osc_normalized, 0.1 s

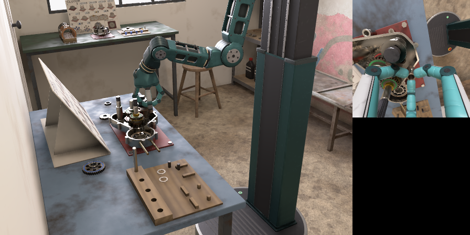R 432 -101 895, -7 3 -100, -65 75 7, 14, tips 0 -15 135, 13 7 136, -14 8 136. Base. Camera 875 1088 1451, -38 -82 -43, -90 43 -3

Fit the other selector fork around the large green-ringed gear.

[0.010, -0.008, 0.000, 0.000, 0.000, 0.000, 1.00, 0.000, 0.000, 0.000, 0.000, 0.000, 0.000, 0.000, 0.000, 0.000, 0.000, 0.000, 0.000]
